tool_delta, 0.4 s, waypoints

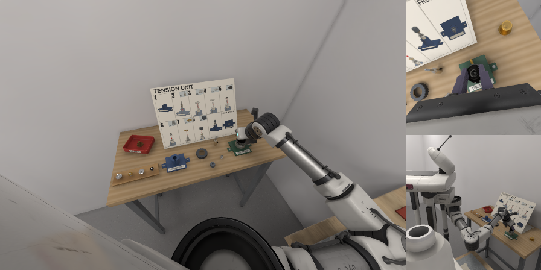R 191 476 457, -6 83 55, 99 0 11, 26. Base. Head 21 45. Camera 554, 0 71 70, 100 0 0

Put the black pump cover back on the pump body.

R495501509499500501475
